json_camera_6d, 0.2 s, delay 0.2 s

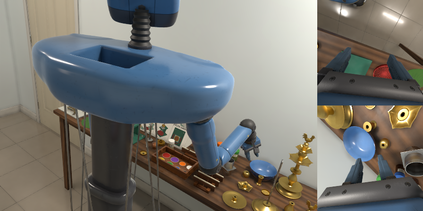R 514 277 1453, 30 77 56, -91 40 -6, 40. L -296 157 1621, -9 90 43, -89 -27 37, 94. Base. Camera 965, 9 -90 -43
{"right": {"position": [0.514, 0.277, 1.453], "rotation": [0.275, 0.491, -0.827, -0.913, 0.402, -0.065], "gripper": 0.040}, "left": {"position": [-0.296, 0.157, 1.621], "rotation": [-0.447, 0.344, -0.826, -0.890, -0.267, 0.370], "gripper": 0.094}, "base": [0.000, 0.000, 0.000]}

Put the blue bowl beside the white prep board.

{"right": {"position": [0.540, 0.315, 1.462], "rotation": [0.373, 0.432, -0.821, -0.886, 0.428, -0.177], "gripper": 0.040}, "left": {"position": [-0.296, 0.157, 1.622], "rotation": [-0.447, 0.344, -0.826, -0.890, -0.267, 0.370], "gripper": 0.094}, "base": [0.000, 0.000, 0.000]}
